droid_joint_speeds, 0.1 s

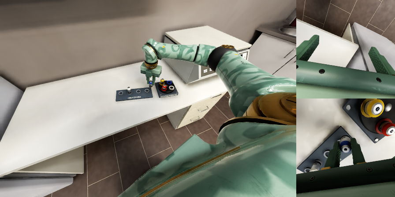R joints 87 52 -81 90 -133 105 60, 552 -318 827, 0 -1 -100, -83 -56 1, 23. L joints 8 118 6 118 144 -93 56, 402 404 1004, 0 0 -100, 0 100 0, 110. Torso joints 234. Base. Head -34 52. Camera 174 -42 1260, 51 -34 -79, -56 -83 0

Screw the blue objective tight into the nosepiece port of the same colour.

[0.42, 0.34, -0.12, 0.24, 0.12, 0.25, -0.99, 0.83, 0.01, 0.00, 0.00, 0.00, 0.00, 0.00, 0.00, 0.00, 0.000, 0.000, 0.000, 0.00, 0.00, 0.00]
